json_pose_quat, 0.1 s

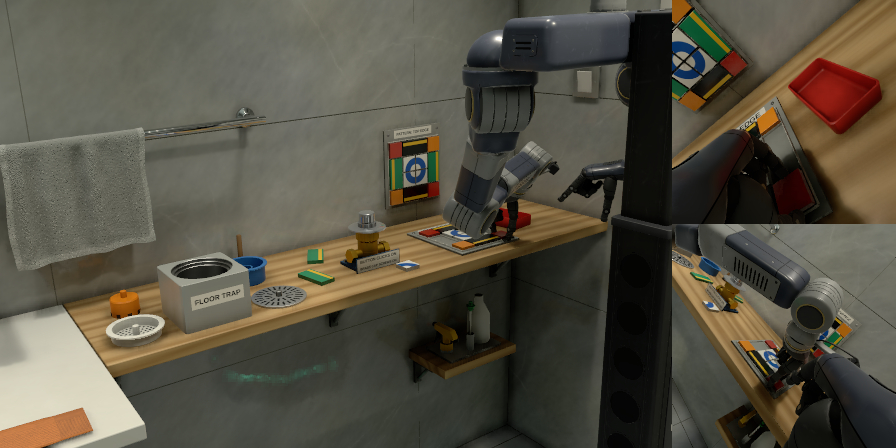R 243 -235 936, 32 19 -93, 80 46 38, 63, tips 15 -6 125, 15 100 125, 6 44 75, -10 41 66, -21 39 60. L 440 -168 841, 0 0 -100, -100 -1 0, 22, tips 15 -21 124, 15 -71 125, 6 -45 63, -10 -43 56, -22 -42 51. Base. Camera -811 1107 1400, 81 -50 -29, -54 -84 -5
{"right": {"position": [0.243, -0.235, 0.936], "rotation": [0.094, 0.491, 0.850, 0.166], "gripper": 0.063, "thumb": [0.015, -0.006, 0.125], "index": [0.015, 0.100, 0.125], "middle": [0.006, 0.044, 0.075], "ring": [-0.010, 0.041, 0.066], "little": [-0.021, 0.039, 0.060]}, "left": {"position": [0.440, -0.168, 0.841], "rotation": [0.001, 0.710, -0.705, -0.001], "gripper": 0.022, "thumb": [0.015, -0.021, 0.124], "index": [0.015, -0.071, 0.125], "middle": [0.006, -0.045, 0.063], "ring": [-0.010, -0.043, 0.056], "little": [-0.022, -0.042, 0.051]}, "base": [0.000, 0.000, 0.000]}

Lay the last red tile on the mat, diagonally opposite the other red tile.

{"right": {"index": [0.015, 0.099, 0.126]}, "left": {"gripper": 0.007, "thumb": [0.015, -0.025, 0.124], "index": [0.016, -0.067, 0.125], "ring": [-0.010, -0.042, 0.057], "little": [-0.021, -0.042, 0.051]}}
